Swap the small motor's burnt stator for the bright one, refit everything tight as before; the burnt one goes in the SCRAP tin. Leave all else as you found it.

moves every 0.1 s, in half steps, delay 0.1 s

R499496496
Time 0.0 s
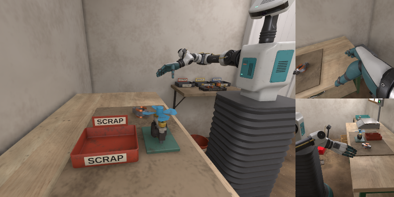C518 R531534487461568438411489545096t515488623i521606624m504606625r487607622l472604602e626507564

R501492496
R501480496e502486498
R501464496e504484499
R501446496e505484497
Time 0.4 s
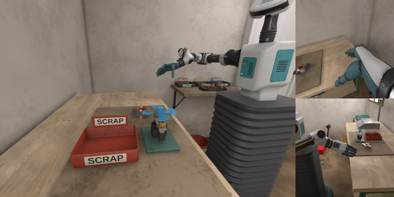C518 R531530487461568438411489545096t515488623i521606624m504606625r487607622l472604602e626506564

R501440496e503480496
R499440496e501478496
R499446496e501474496
R499450496e503470496
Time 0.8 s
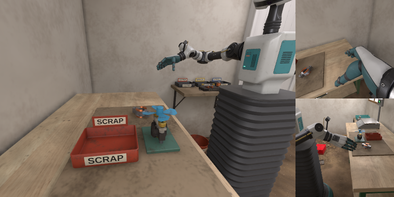C518 R532519487461568438411489545096t515488623i521606624m504606625r487607622l472604602e626503563

R499452496e503468496
R499450496e503464496
R499452496e502462498
R499458496e504460499
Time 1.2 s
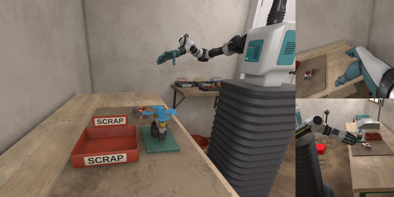C518 R532509487461568438411489545096t515488623i521606624m504606625r487607622l472604602e626497562

R499468496e506462499
R499482496
hold
hold
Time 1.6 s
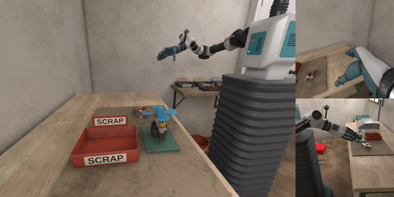C518 R531505487461568438411489545096t515488623i521606624m504606625r487607622l472604602e626493561

hold
hold
hold
B500501501
B502506504
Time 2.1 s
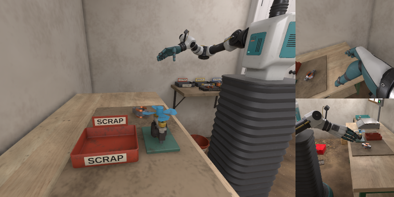C518 R531505487461568438411489545096t515488623i521606624m504606625r487607622l472604602e626493561

B504515509
B506525514
B508535520
B510545526
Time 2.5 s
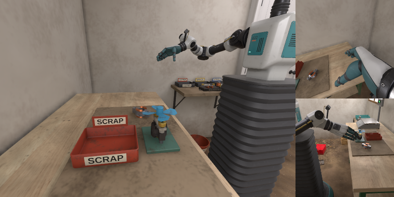C518 R530505477462568437410489542096t515488623i521606624m504606625r487607622l472604602e620495550

B512552530
B513559534
B515564537
B515568540
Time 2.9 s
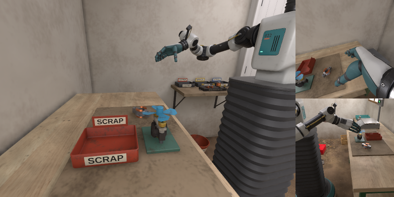C518 R526505442468568434407489534096t515488623i521606624m504606625r487607622l472604602e609494522

B515570541
B515572542
B515570541
B515570541
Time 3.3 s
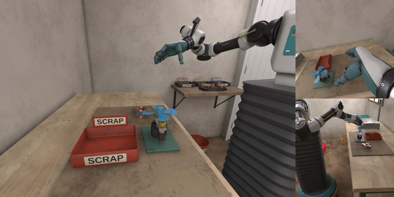C518 R525505397476568431403489523096t515488623i521606624m504606625r487607622l472604602e599494486

B514566538
B514562536
B512554532
B511548529
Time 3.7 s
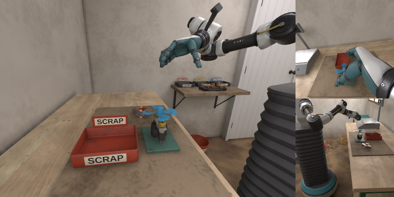C518 R529505355484568429401489512096t515488623i521606624m504606625r487607622l472604602e593493454

B509539523
B508531518
B505521512
B503511507
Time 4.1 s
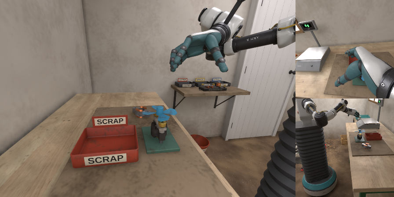C518 R533505331488568428401489506096t515488623i521606624m504606625r487607622l472604602e591492437

hold
hold
hold
hold
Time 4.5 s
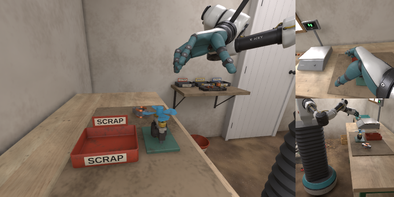C518 R534505330489568428401489505096t515488623i521606624m504606625r487607622l472604602e591493436

hold
hold
hold
hold
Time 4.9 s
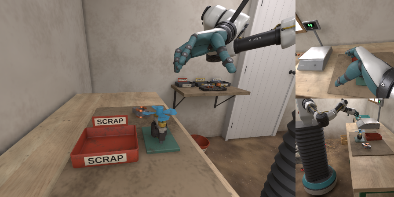C518 R534505329489568428401489505096t515488623i521606624m504606625r487607622l472604602e591494435

hold
hold
hold
R505498493498500498500
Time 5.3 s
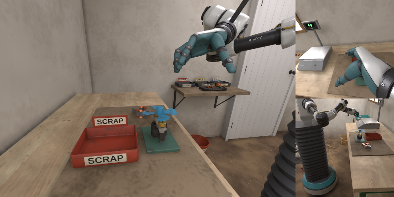C518 R534505330489568428401489505096t515488623i521606624m504606625r487607622l472604602e591493435

R510502490494500491500
R515508485487500481500
R522514482479502472500
R529518477472504462500
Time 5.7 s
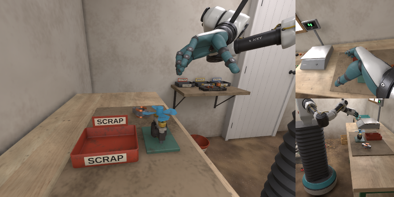C518 R536507328494564424400498506096t515488623i521606624m504606625r487607622l472604602e591495435

R535520474466504451500
R538518472460506442500
R538514472455510435500
R537510474452514428500
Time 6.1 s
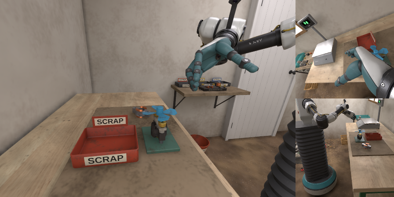C518 R544510323511543410406535506096t515488623i521606624m504606625r487607622l472604602e593500435

R533508478450516419500
R523504484449520413500
R514504490446524407500
R503504496447528405500
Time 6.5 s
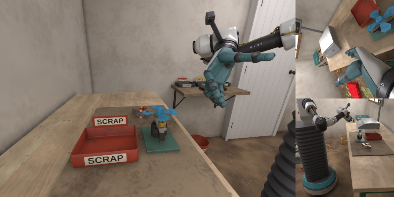C518 R550510319511503401441581495096t515488623i521606624m504606625r487607622l472604602e597506435

R491508504449530403500
R481512513451530403500
R474520520451532401500
R469528527455532404500
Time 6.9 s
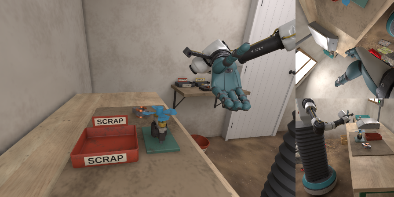C518 R546511321480470407501595469096t515488623i521606624m504606625r487607622l472604602e604514435

R465534532458532409500
R465540536461532413500
R469544537464530420500
R473548536468528429500
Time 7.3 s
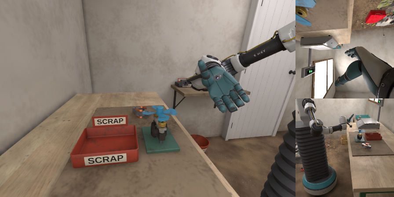C518 R537519329441472424545567440096t515488623i521606624m504606625r487607622l472604602e610518436

R478546532473524440500
R482542529477520449500
R485534524481516460500
R491526517487512471500
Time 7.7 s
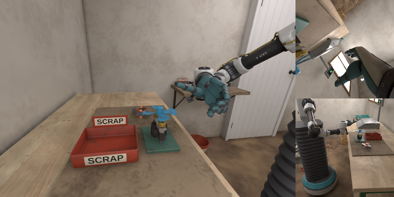C518 R532529337422489439555533423096t515488623i521606624m504606625r487607622l472604602e615521436

R494514509493508482500
R498506502498504491500
hold
R501498496
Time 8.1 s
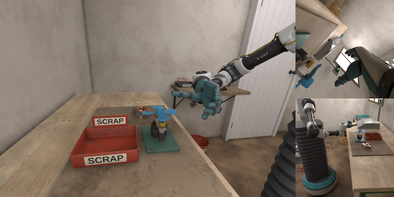C518 R531532339418496443555523419096t515488623i521606624m504606625r487607622l472604602e616522436

hold
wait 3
R501496494
hold
R501496494
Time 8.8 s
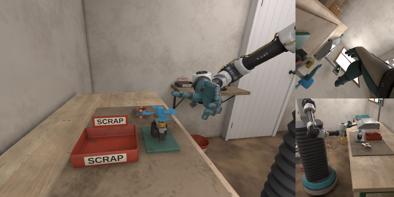C518 R531532339418496443554523419096t515488623i521606624m504606625r487607622l472604602e616522436

hold
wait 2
R498496498500502500500
R490490498496504497500
R479480502493510495500
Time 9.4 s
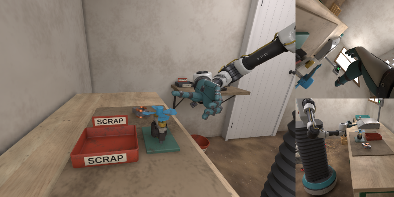C518 R530531339417496444554522419096t515488623i521606624m504606625r487607622l472604602e616522436

R464470508488516490500
R453462514483522485500
R444456518479528480500
R439454523476532475500
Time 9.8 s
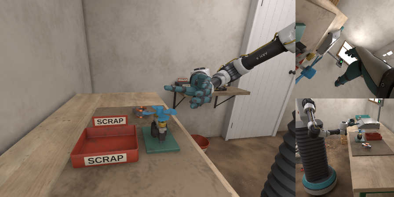C518 R521525342410499457543507410096t515488623i521606624m504606625r487607622l472604602e613521435

R434454528473536471500
R433460532470536464500
R435468535467538457500
R441478534468538453500
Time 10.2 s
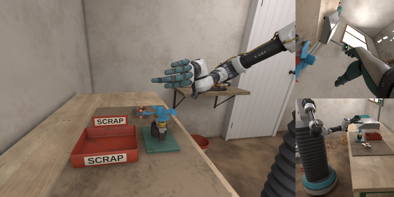C518 R507518350404517479518481404096t515488623i521606624m504606625r487607622l472604602e608518434

R452488530471536450500
R463498524471532446500
R476506518474528444500
R490514512476526443500
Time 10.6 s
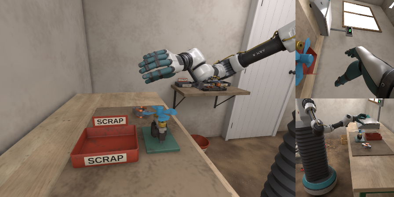C518 R499519356413550493485461409096t515488623i521606624m504606625r487607622l472604602e603516433

R503518505482520446500
R514520499486516446500
R523518494489512449500
R528514491490510453500
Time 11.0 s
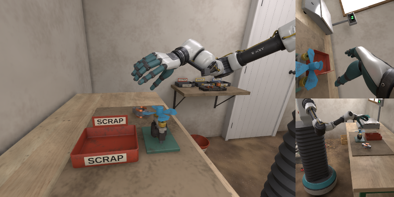C518 R502524357437578495460463416096t515488623i521606624m504606625r487607622l472604602e599514431

R530512491493506460500
R530510491496504467500
R526506491499502475500
R520502493499500484500
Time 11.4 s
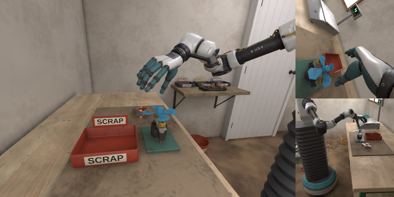C518 R508528356457590495449471419096t515488623i521606624m504606625r487607622l472604602e597512431

R511500496500500490500
R505498497
hold
hold
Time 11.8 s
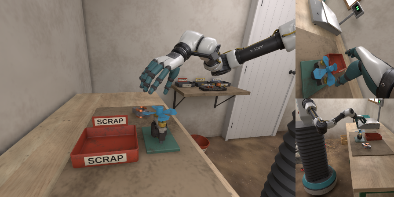C518 R510528356461592495448473419096t515488623i521606624m504606625r487607622l472604602e596511431

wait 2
Ri499500500m500490500r500497501
Ri497500500m500466493r500476499l501488505
Ri495500500m501446471r501442481l504457504
Ri495500500m502452457r502441455l507438480
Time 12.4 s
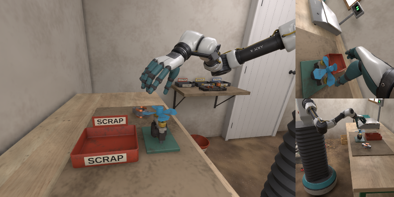C518 R510528356461592495448473419084t515488623i518605624m505569615r487575619l473586609e596511431

Rm501475463r502464451l505452456
Rr501490469l502480458
Rm501498493l501498479
Rm501500495l500501493
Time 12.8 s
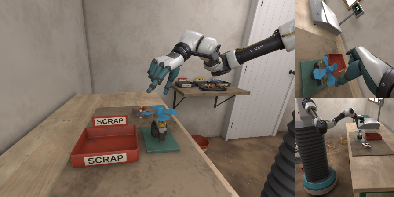C518 R510528356461592495448473419071t515488623i515605624m506544578r489539571l478538563e596511431

Rr501500498l500501497
Rr501500498l500501497
Rr500501496
hold
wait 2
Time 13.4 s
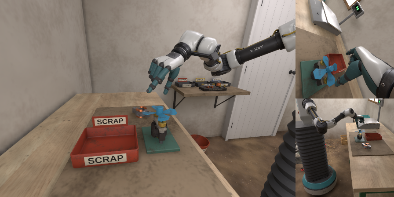C518 R510528356461592495448473419072t515488623i515605624m507544575r490540566l478539559e596511431

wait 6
R503504496501500492500t500505502i500490502
R505508497501500482500t500512502i500483502
R505512495502500476500t500512501i500484501
R503512494502500476500t500512500i500489500
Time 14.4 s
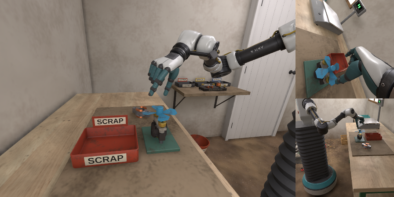C518 R511530356470595496446479419053t515498625i515590626m507544575r490540566l478539559e594514427

R503514494504500478500t500509500i500489500
R501514496504500478500t500511500i500489500
R500514498502500478500t500511500i500489500
R500514498502500476500t500509500i500495500
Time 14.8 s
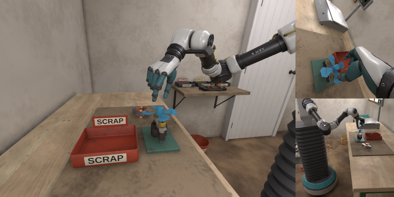C518 R511534355486599498443490418033t515511625i515576626m507544575r490540566l478539559e591520418

R500514498504500476500t500509500i500497500
R499516496504498478500t500509499i501487498m500500498
R500524498t500502500i500499500m499500500
R502534498501500496500t500511498i501490498m500500499
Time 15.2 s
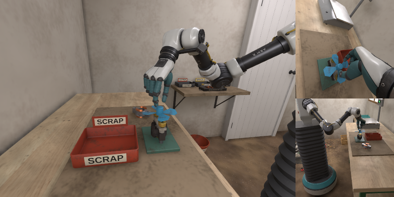C518 R511538355500600500443500418019t515521624i516567625m506544574r490540566l478539559e587523410

R504538501t499500500i500506500m500500501
R504534501t500499500
R502518498i499507501
R502506498
